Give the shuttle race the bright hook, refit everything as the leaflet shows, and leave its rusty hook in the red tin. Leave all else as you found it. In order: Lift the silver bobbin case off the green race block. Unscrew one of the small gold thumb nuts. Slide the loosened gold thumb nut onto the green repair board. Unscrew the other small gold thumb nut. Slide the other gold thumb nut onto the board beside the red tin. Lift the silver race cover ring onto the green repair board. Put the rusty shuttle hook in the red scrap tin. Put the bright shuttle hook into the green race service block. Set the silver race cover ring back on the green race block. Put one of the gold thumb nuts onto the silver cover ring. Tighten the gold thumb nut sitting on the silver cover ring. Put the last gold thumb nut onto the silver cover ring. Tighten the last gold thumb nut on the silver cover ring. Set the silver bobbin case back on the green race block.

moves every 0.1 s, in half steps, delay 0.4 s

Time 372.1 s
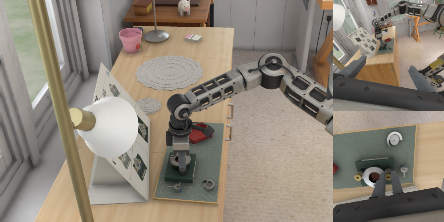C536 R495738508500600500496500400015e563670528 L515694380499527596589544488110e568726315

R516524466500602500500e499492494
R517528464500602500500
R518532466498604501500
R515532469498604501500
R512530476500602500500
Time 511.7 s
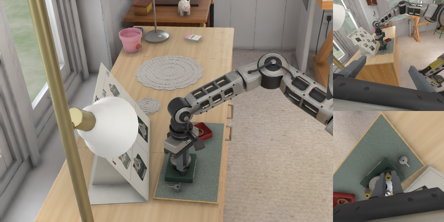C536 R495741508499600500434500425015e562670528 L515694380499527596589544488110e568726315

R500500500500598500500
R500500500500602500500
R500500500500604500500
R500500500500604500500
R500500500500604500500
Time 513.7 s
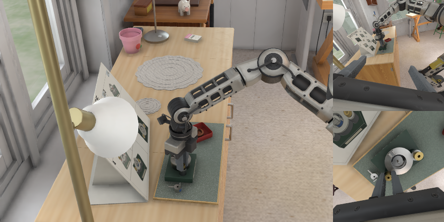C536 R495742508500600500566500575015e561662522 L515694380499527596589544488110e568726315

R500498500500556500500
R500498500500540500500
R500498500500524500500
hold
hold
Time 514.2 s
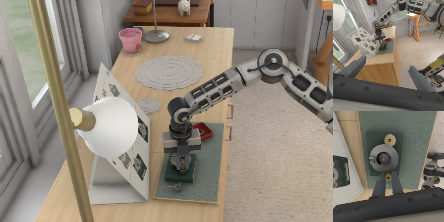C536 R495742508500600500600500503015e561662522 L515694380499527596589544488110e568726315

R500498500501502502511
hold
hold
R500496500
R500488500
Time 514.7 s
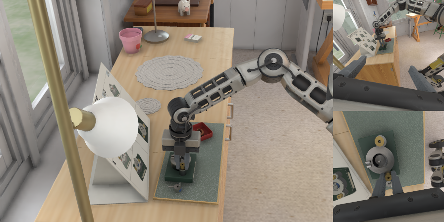C536 R495742508500600500599500485015e561662521 L515694380499527596589544488110e568726315

R500478500
R499476498500496500500
R498480492501474506500
R496486484505448513500e517494516
R493494474510426519500e519496519
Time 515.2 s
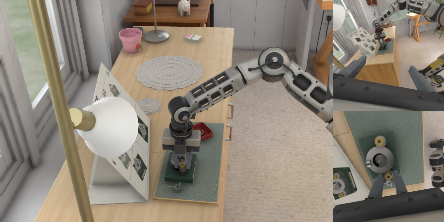C536 R495740508499600501599501484026e562661521 L515694380499527596589544488110e568726315

R491502466515410524500
R490510460520402525500
R491516462525402525500
R491522471531404524500
R491522480535408522500e506502506
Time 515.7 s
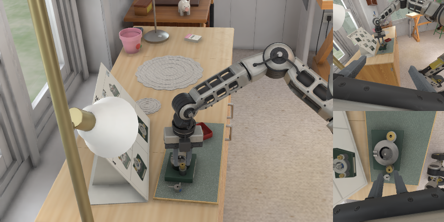C536 R494736505490599503598509517026e565659524 L515694380499527596589544488110e568726315

R493520488534422518500e504504507
R495518496528440515500
R499510498516466509500
R500502500
hold
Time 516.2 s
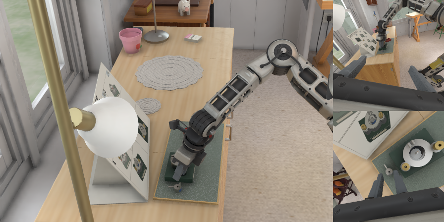C536 R491740496464593507544511589026e567658525 L515694380499527596589544488110e568726315

hold
R500514500499502498500
R500526500
R500528500499500498500
R500522500
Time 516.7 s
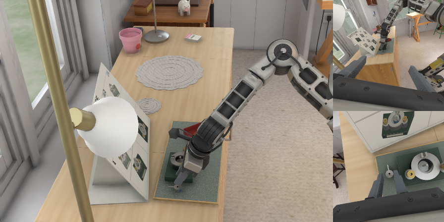C536 R491742496455589508517500599026e568658526 L515694380499527596589544488110e568726315

R500516500
R500512500
hold
hold
hold
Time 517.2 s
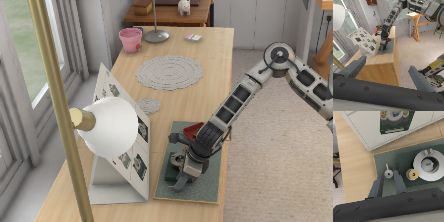C536 R491747496457590507517500598026e566660526 L515694380499527596589544488110e568726315

R500500500500500500473
hold
hold
hold
R500498500
R500492500
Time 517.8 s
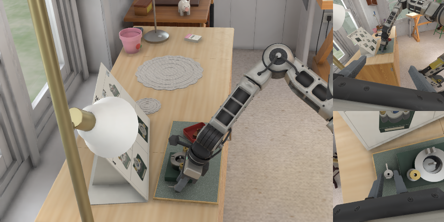C536 R491749496457590507517500598026e565660525 L515694380499527596589544488110e568726315

R500480500
R501470502
R502452508
R503434519
R505426540
R508430566
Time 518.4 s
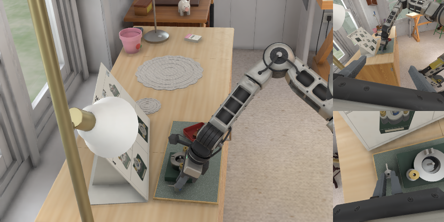C536 R491747496457590507517500598012e566660526 L515694380499527596589544488110e568726315

R511452580
R511482580e543524543
R508508566
R504522541
R503524519
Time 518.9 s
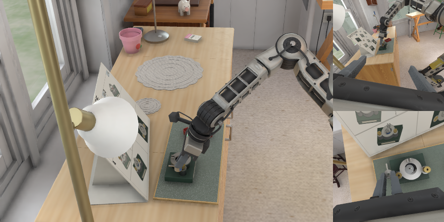C536 R492731504456590507517500599012e576656531 L515694380499527596589544488110e568726315

R501520506
R500512500
hold
hold
hold
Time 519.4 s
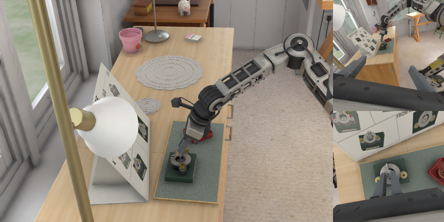C536 R494732518457590507517500599012e582661538 L515694380499527596589544488110e568726315

R500502500
R500506500
R500508500
R500508500
R500508500
R500508500
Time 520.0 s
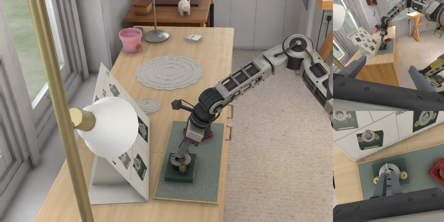C536 R494733518457590507517500599012e582661538 L515694380499527596589544488110e568726315

hold
hold
hold
R500502500
R500506500
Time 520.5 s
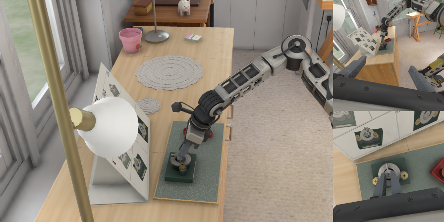C536 R494736518457590507517500598012e581662538 L515694380499527596589544488110e568726315

R500508500
R500508500
R500508500
R500510500
R500510500
R500508500
R500506500
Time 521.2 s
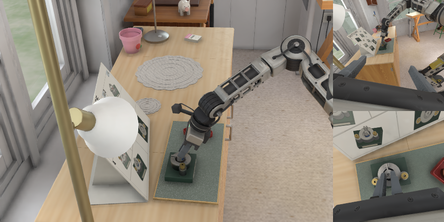C536 R494737518457590507517500598012e581662538 L515694380499527596589544488110e568726315

R500502500500498500500
hold
hold
R500500500499500498514
hold
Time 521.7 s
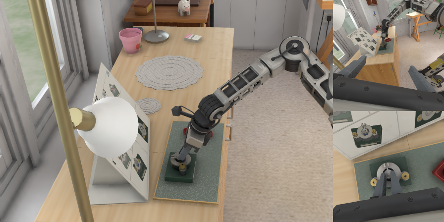C536 R494739518457590507517500598012e580663538 L515694380499527596589544488110e568726315

R500500500500500500500
hold
hold
R500496500
R500490500
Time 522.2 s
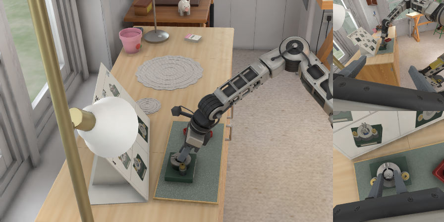C536 R494739518457590506516501599026e580663538 L515694380499527596589544488110e568726315

R502482499
R505474497
R513462495
R521448493
R535438488
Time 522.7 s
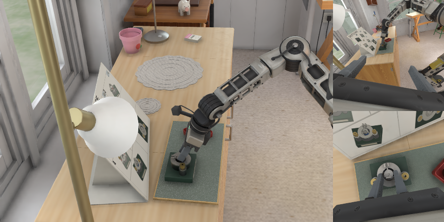C536 R494738518457590507516501599026e580662538 L515694380499527596589544488110e568726315

R548436484
R552444483e547496516
R549456485e540502515
R536474487e529504512
R527488490
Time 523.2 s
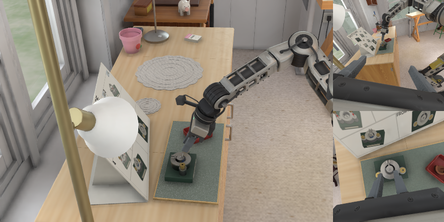C536 R499727517457590507516501599026e587659540 L515694380499527596589544488110e568726315

R515498494
hold
hold
hold
hold
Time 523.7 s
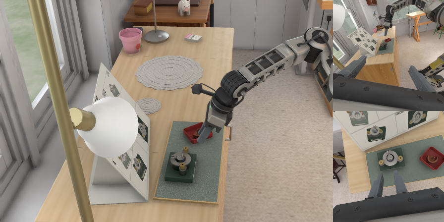C536 R510717513457590507516501599026e597659543 L515694380499527596589544488110e568726315

hold
hold
hold
hold
hold
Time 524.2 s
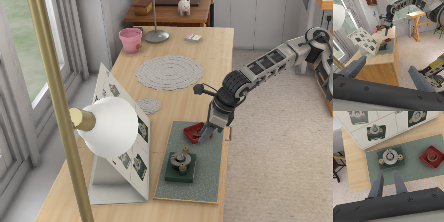C536 R510717512457590507516501599026e597659543 L515694380499527596589544488110e568726315

hold
hold
hold
hold
hold
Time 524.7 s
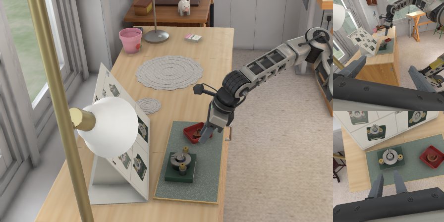C536 R510717512457590507516501599026e597659543 L515694380499527596589544488110e568726315

done
